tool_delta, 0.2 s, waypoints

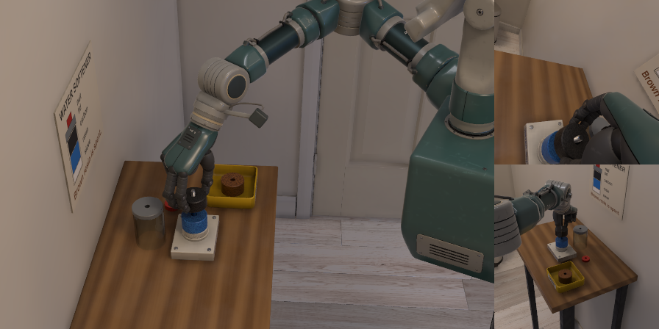R -100 878 1078, 1 100 0, -67 1 -74, 41, tips 15 17 124, 24 74 126, 6 74 126, -10 43 56, -22 42 51. Base. Camera 985, 0 60 80, 100 0 0

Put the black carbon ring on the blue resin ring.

R500501518500500500485t500513498i499494499m500492498r499500500l501499501 B500500500
